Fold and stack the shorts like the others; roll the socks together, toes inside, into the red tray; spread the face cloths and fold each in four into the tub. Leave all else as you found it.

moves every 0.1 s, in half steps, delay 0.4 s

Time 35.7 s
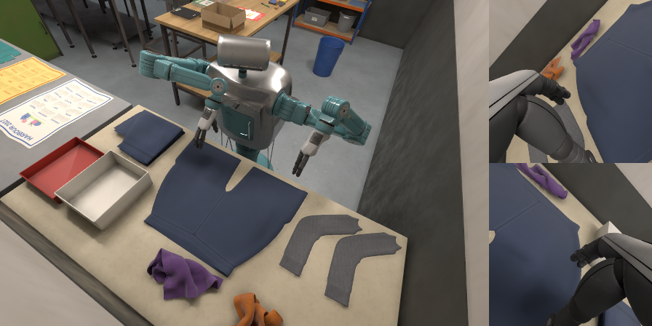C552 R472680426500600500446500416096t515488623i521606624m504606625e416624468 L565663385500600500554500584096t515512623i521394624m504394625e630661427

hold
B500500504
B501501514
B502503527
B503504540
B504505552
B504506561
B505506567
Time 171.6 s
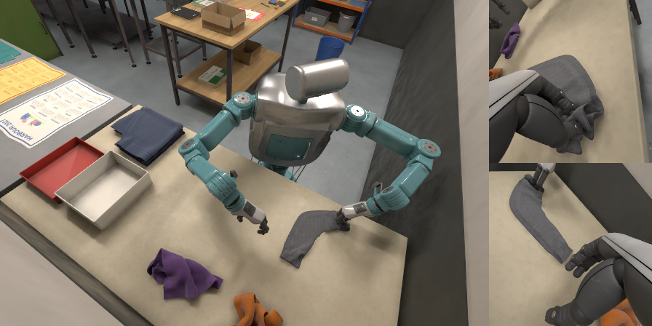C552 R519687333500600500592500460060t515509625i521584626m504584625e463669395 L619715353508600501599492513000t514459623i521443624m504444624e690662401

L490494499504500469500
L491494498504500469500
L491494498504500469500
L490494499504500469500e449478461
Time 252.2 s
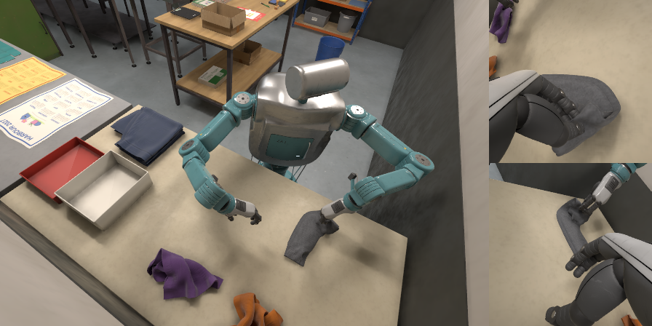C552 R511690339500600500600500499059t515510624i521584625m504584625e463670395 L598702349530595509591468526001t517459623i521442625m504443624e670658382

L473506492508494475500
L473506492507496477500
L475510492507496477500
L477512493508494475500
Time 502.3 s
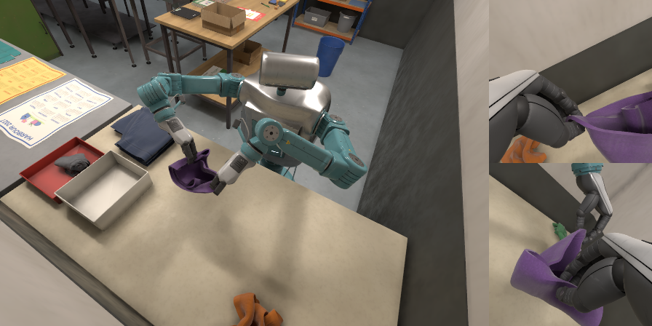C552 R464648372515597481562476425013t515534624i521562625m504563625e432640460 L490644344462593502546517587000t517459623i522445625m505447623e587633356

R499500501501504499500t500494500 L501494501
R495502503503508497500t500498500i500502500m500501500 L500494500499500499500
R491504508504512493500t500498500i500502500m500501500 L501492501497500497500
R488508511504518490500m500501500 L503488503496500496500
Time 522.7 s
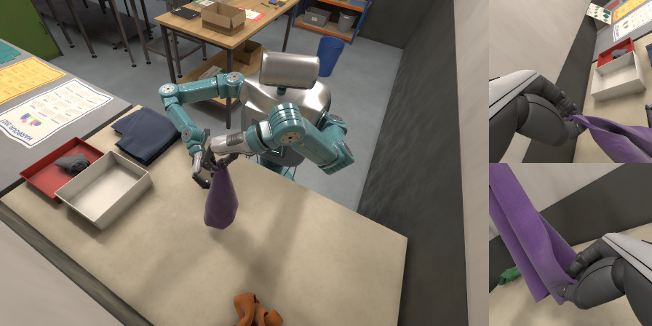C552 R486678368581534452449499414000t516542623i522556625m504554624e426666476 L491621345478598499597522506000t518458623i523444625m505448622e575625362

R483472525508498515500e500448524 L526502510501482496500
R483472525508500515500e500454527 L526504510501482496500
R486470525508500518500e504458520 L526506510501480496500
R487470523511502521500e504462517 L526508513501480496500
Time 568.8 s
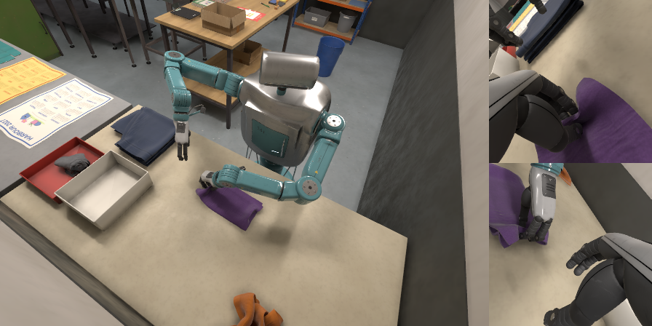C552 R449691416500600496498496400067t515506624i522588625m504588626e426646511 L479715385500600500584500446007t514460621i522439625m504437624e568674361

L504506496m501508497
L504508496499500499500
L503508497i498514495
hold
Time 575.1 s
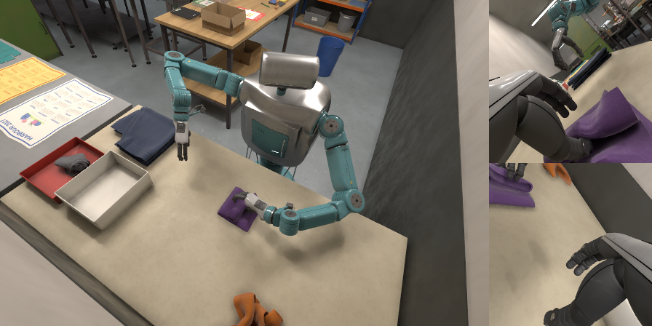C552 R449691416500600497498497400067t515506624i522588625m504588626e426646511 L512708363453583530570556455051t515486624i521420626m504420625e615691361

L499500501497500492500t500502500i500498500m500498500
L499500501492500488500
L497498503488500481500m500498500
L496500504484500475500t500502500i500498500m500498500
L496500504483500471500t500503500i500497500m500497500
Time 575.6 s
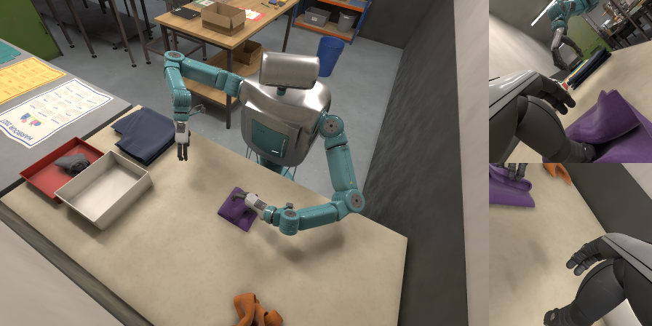C552 R449691416500600497498497400067t515506624i522588625m504588626e426646511 L512708363454584529570555455059t515490624i521416625m504416625e615691361

L495502503481500470500
L495502503481500470500
L495504503483500471500
L497506503483500471500t500501500
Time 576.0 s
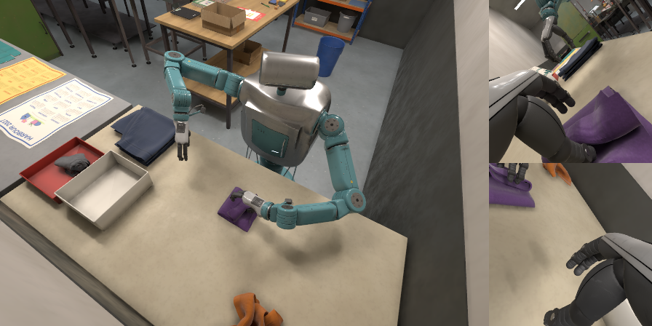C552 R449691416500600497498497400067t515506624i522588625m504588626e426646511 L512708363465591522577541451063t515492624i521414625m504414625e613686358

L497508503481500470500
L496508502481500470500
L501508499484500475500
L507508495488500481500e480476496
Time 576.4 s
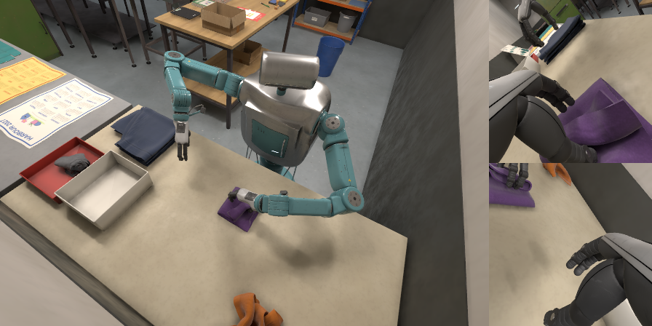C552 R449691416500600497498497400067t515506624i522588625m504588626e426646511 L512709363486599509583517447068t515495624i521412626m504412625e606679355

L514506491491500486500
L519504488494500492500
L523504486m501500500
L523504486
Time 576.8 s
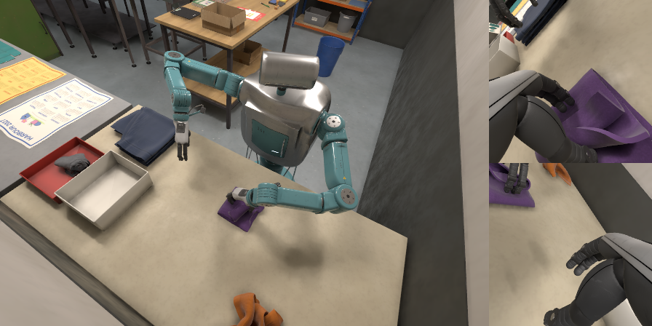C552 R449691416500600497498497400067t515506624i522588625m504588626e426646511 L512711363507600496584493447069t515495625i521411625m504411625e598674353

L523504486
L523504486
L525504484
L523504486i499501500
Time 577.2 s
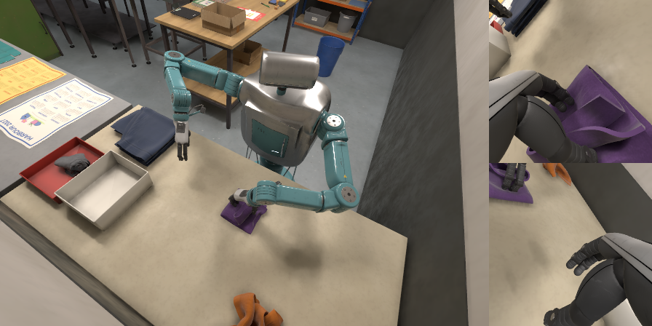C552 R449691416500600497498497400067t515506624i522588625m504588626e426645511 L516711361513599492584485447070t515495625i521411625m504411625e598671353

L523504486
L523504486m499501500
L525504484
L523504486
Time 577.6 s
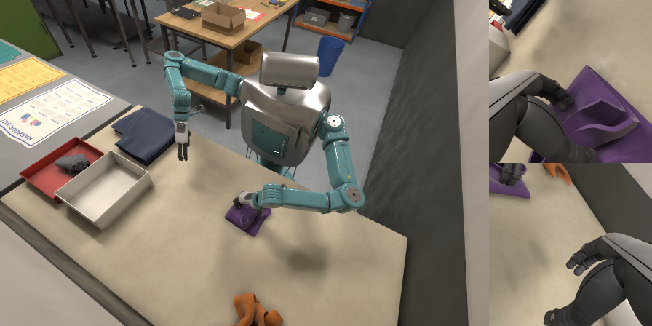C552 R449691416500600497498497400067t515506624i522588625m504588626e426646511 L521711357513599492584485447070t515495625i521411625m505410625e604671353

L523504486i500501500
L523504486m500501501
L525504484501500501500
L525504484
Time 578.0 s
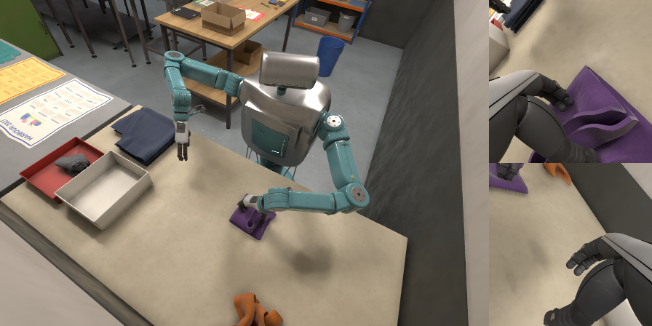C552 R449691416500600496498496400067t515506624i522588625m504588626e426645511 L525711355513599492584485447070t515495625i521411625m504411625e607671353

L522504487i501501500m501501500
L519504490
L514504494
L510504495
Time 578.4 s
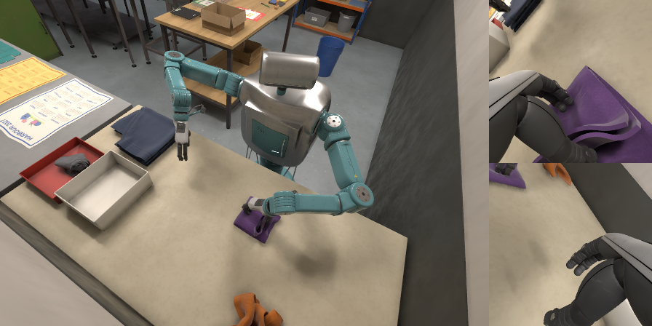C552 R449691416500600496498496400067t515506624i522588625m504588626e426645511 L530711352512599492584486447069t515495625i521411625m504411625e611671354

hold
L503504497
hold
hold
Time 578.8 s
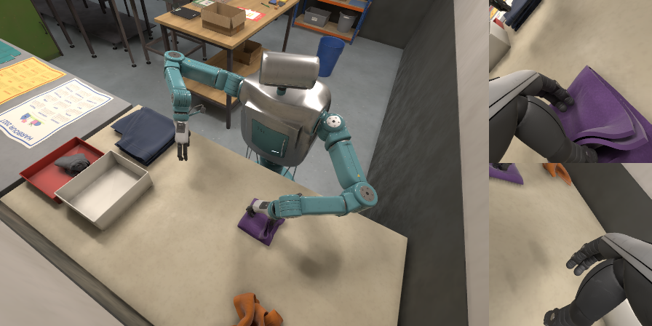C552 R449691416500600496498496400067t515506624i522588625m504588626e426645511 L533711350512599493584486447069t515495625i521411625m504411625e614671354

hold
L501502499i499500500m499500500
L501498499500502500500
L505492497
L508488494
L514488491
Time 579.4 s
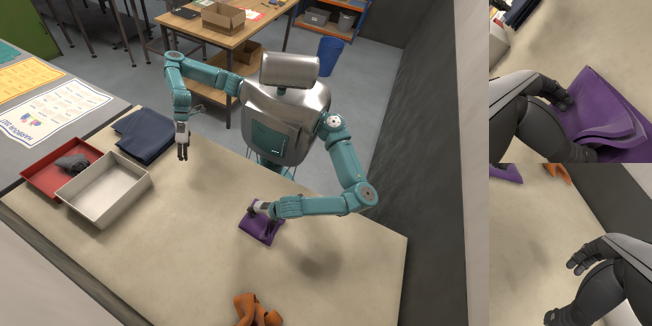C552 R449691416500600496498497400067t515506624i522588625m504588626e426645511 L534711349512599493584486447069t515495625i522411625m505411625e614671354

L518488489
L522490487
L520492486
L520496486
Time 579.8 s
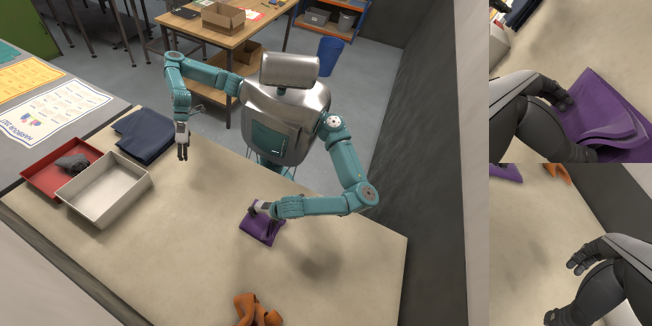C552 R449691416500600497498497400067t515506624i522588625m504588626e426646511 L535710349512599492583486446069t515495625i521411625m504411625e615670354

L523498486
L525500484e517490502
L523500486
L522500485
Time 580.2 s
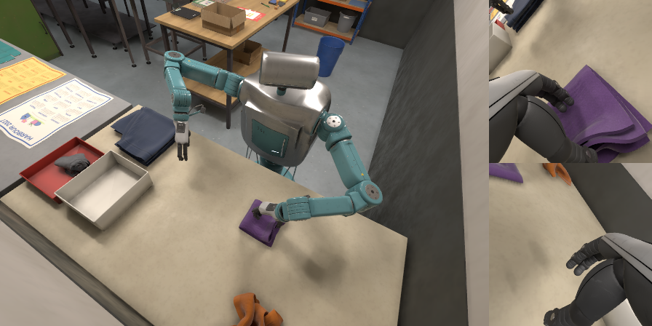C552 R449691416500600496498497400067t515506624i522588625m504588626e426645511 L539707346512599492583486446069t515495625i521411625m504411625e619669355

L522500485
L523500486
L523502486
L520506486501500501500
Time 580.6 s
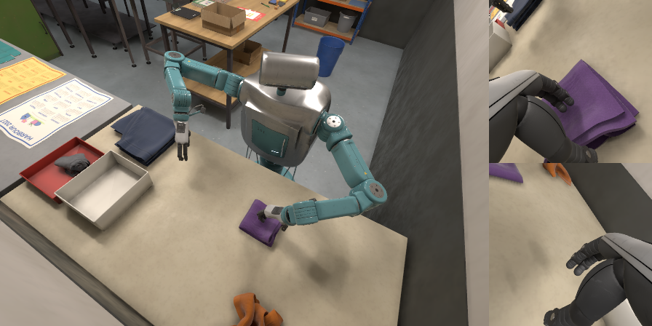C552 R449691416500600497498497400067t515506624i522588625m504588626e426646511 L544707343512599493583486446069t515495625i521411625m504411625e622668355

L520508486
L522510487503500503500
L519514488
L514516491500500503500
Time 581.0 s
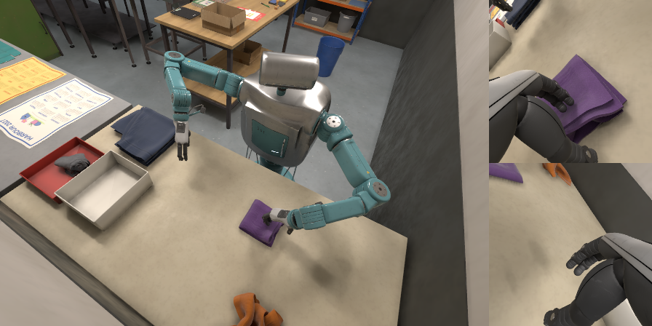C552 R449691416500600496498496400067t515506624i522588625m504588626e426646511 L549707340512599492583486446069t515495625i521411625m504411625e625668356

L508518494
L504516498501500501500i501500500m501500500
L501512499
hold
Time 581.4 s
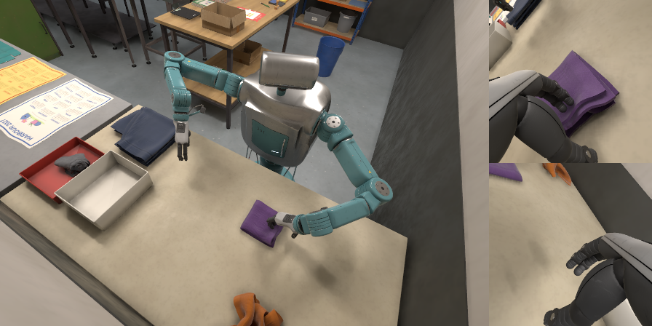C552 R449691416500600496498497400067t515506624i522588625m504588626e426646511 L553710337510599494583489446069t515495625i521411625m504411625e628669358

hold
L501508501
hold
hold
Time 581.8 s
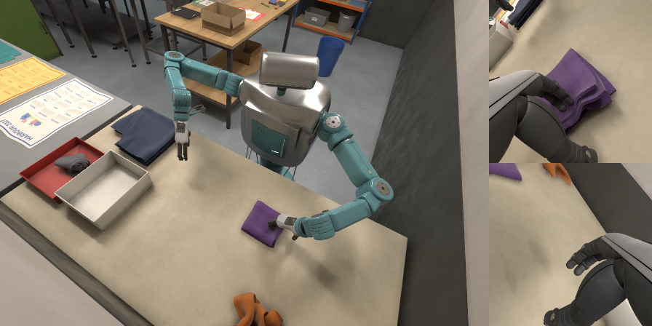C552 R449691416500600496498496400067t515506624i522588625m504588626e426646511 L553712336508600495584491446070t515495625i521411625m504411625e629669358

L501502501t500501500i500499501m500500501
L500494500t500503500i500497501m500497501
L495486503501500499500
L485480508503500503500t500503500i500496500m500496500
L468482517503498505500t500503500i500496499m500495500
L452488527505498507500t500504500m500495500
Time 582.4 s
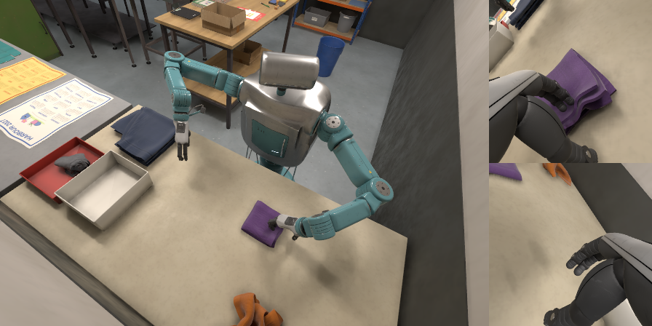C552 R449691416500600497498497400067t515506624i522588625m504588626e426646511 L554711336508600495584491446070t515496625i521410626m504410625e629669358

L444494530505498507500t500504500i500497500
L444500530505498507500e473504492
L452514527
L464526522500500503500
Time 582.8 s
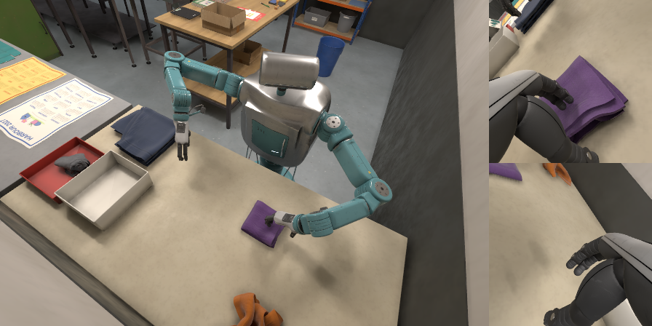C552 R449691416500600497498497400067t515506624i522588625m504588626e426646511 L547707340504600498585495447080t515500625i521405625m504405626e626670357

L480528514
L493520505t501499501i500499500
L500512500t501493501i500503501m500502500
Lt501487501i500507501m500504500
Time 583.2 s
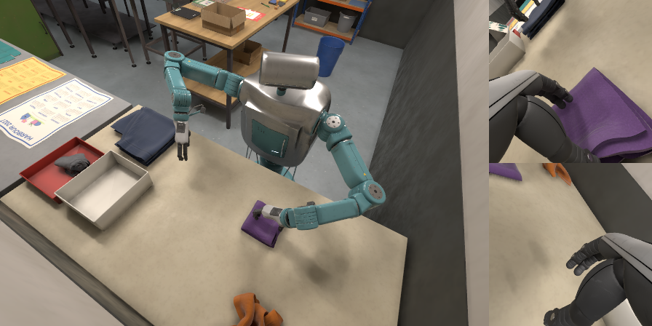C552 R449691416500600496498497400067t515506624i522588625m504588626e426646511 L538709345502600500585499447085t515503624i521403626m504403626e621670356

Lt501481501i499512501m500506500
Lt500481500i499513501m500506500
Lt500490499i500508500m500505500
Lt500499499i500504499
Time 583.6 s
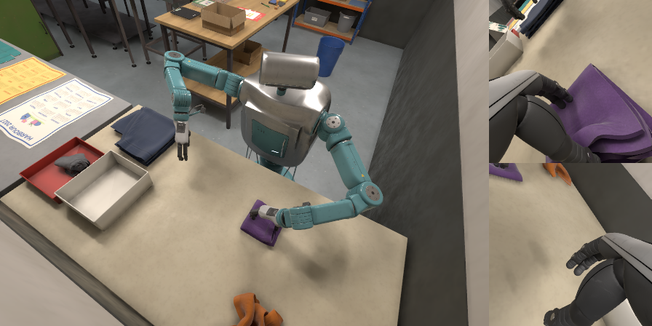C552 R449691416500600497498497400067t515506624i522588625m504588626e426646511 L536712346501600500585499447081t515500625i521404626m504404626e620673356

Lt500501499i500504499m500505500
Lt500501499i500504499m500506500
Lt500501499
Lm500504500
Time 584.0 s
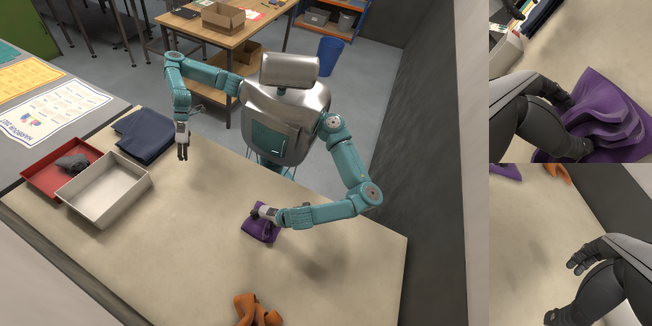C552 R449691416500600497498497400067t515506624i522588625m504588626e426646511 L536712346500600500585500447056t516483625i521413627m504410625e620673356

Li500503500m500504500
hold
L501504499500500500500t500501500i500501500m500502500
L503504497501500501500t499506501i500495500m500496500
